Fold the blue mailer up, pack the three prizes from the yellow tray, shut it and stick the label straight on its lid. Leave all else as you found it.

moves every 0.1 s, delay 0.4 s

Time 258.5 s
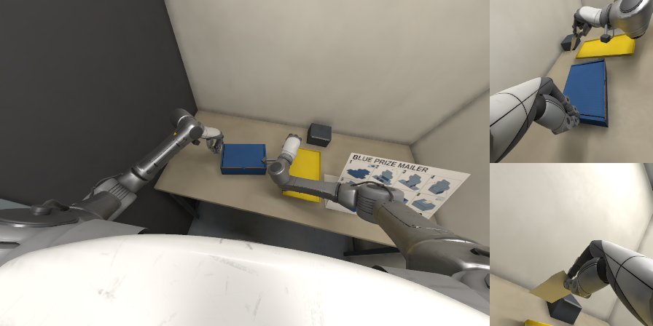C559 R560659380540560570530420552000t517543633i520555635m507548568r489546560e598617286 L470661368497599486417490445000t517458634i525448635m506446635r489445631e402620290 E508558

R444498486500496500500e462507503
R445498486500496500500e461506502 Li501497500
R446498486500495500500e461504501 Li501497500
R449499487500496500500e461503500
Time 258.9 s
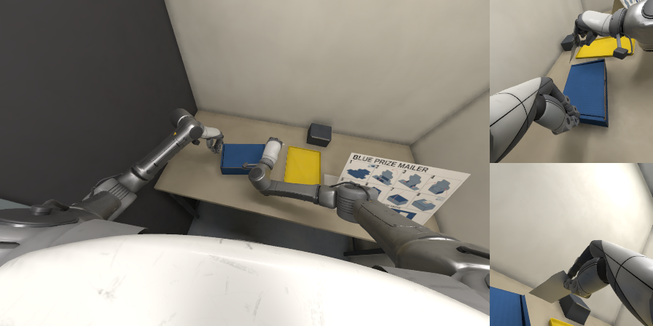C559 R537658375536560572527420554000t517543633i520555635m507548568r489546560e584621287 L471661368497599486417490445000t517458634i525448635m506446635r489445631e402620290 E508558

R459501488500497500500e466502498 Li500497500
R469506489500497501500 Li500497500
R481513490
R489519490 Li501498500
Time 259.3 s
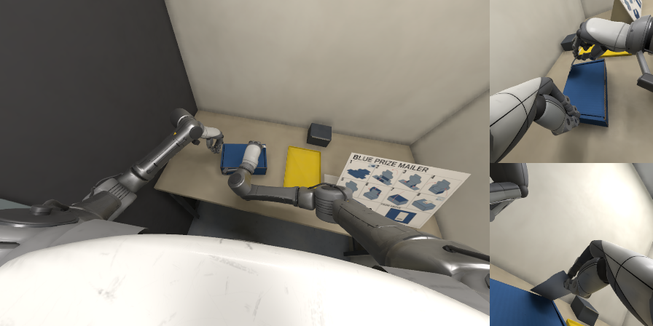C559 R514658370532560574523420555000t517543633i520555635m507548568r489546560e568623288 L471661368497599486417490445000t517458634i525448635m506446635r489445631e403620290 E508558

R495523490 Li501498500
R498524490
R500521492
R501514494
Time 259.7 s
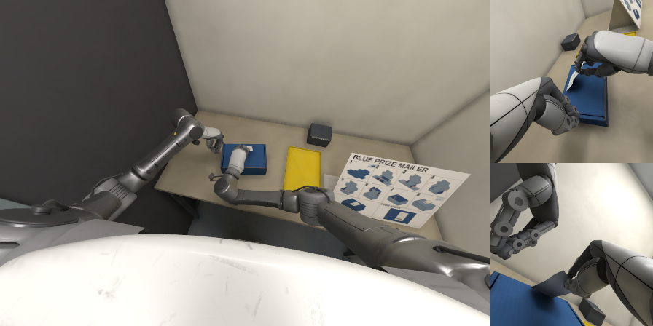C559 R502662366529560575522420555000t517543633i520555635m507548568r489546560e559625285 L471662368497599486417490445000t517458634i525448635m506446635r489445631e403620290 E508558

R502507496t503509497i500491496
hold
hold
hold
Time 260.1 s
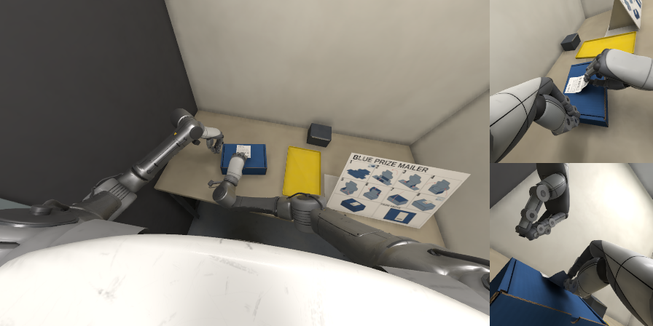C559 R501671363529560575522420555000t517543633i520555635m507548568r489546560e555627281 L471661368498599486417490445000t517458634i525448635m506446635r489445631e403620291 E508558

hold
hold
hold
R502499499
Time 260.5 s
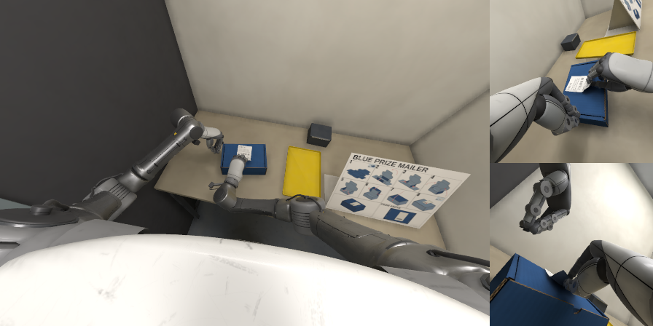C559 R501672362529560574522420556000t517543633i518555634m507548568r489546560e555628280 L471661368498599486417490445000t517458634i525448635m506446635r489445631e403620291 E508558

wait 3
R501489501500498500500
R502481503500496500500e517494512
R504482504500494500500
R504490502500493500500
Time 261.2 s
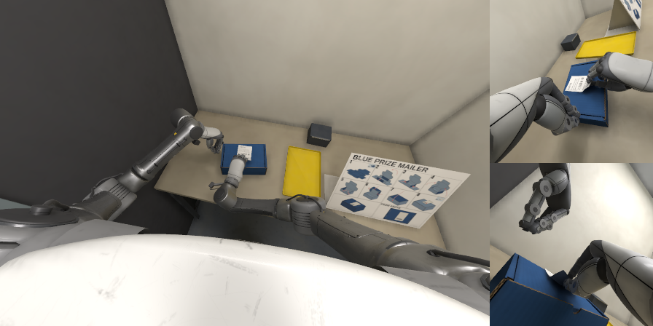C559 R501672362529560575522420556000t517543633i518555634m507548568r489546560e555628280 L471662368497599486417490445000t517458634i525448635m506446635r489445631e403620290 E508558

R503502497500494500500
R502511493500496500500
R501514492
R500512493
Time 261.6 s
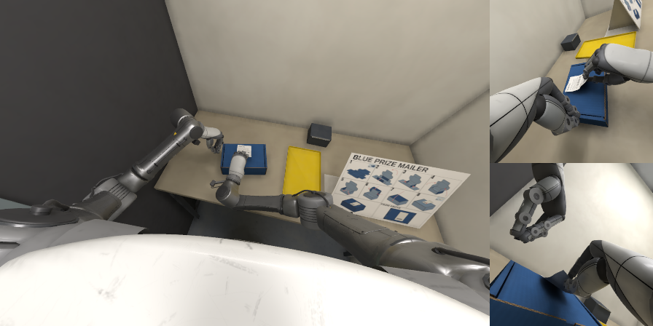C559 R502667364524560576518420558000t517543633i518555634m507548568r489546560e563626284 L471661368498599486417490445000t517458634i525448635m506446635r489445631e403620290 E508558

R500506495
R501502497
hold
R501499499
